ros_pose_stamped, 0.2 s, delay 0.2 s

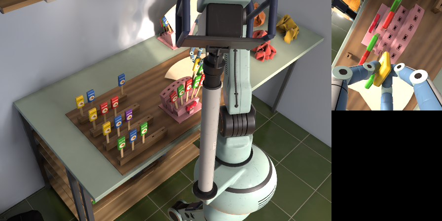R 359 -204 250, -3 26 -97, 100 2 -3, 6, tips 0 -19 146, 5 4 146, -6 4 145. Base. Camera -436 800 1242, 48 -50 -73, -67 -74 6
pose: {position: {x: 0.3591, y: -0.2039, z: 0.2503}, orientation: {x: -0.694, y: -0.708, z: -0.082, w: 0.103}}
gripper: {position: 0.0055}
thumb: {thumb_x: 0.0000, thumb_y: -0.0191, thumb_z: 0.1461}
index: {index_x: 0.0053, index_y: 0.0036, index_z: 0.1456}
middle: {middle_x: -0.0058, middle_y: 0.0036, middle_z: 0.1452}
base: {forward: 0.0000, left: 0.0000, turn_left: 0.000}

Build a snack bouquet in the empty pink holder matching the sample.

pose: {position: {x: 0.3589, y: -0.1994, z: 0.2429}, orientation: {x: -0.694, y: -0.708, z: -0.081, w: 0.102}}
gripper: {position: 0.0051}
thumb: {thumb_x: 0.0000, thumb_y: -0.0045, thumb_z: 0.1398}
index: {index_x: -0.0118, index_y: -0.0072, index_z: 0.1335}
middle: {middle_x: 0.0111, middle_y: -0.0064, middle_z: 0.1333}
